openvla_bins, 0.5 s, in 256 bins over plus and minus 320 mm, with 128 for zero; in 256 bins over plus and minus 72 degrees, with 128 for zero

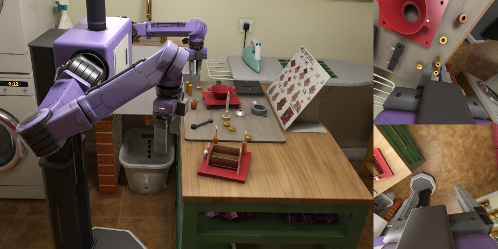R -48 35 1065, -4 88 48, -31 44 -84, 94. L 38 -240 1948, -3 88 47, -93 15 -34, 22. Base. Camera 851, 4 -88 -48

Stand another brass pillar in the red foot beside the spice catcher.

128 128 128 128 128 128 255 120 133 145 128 133 131 59 128 128 128
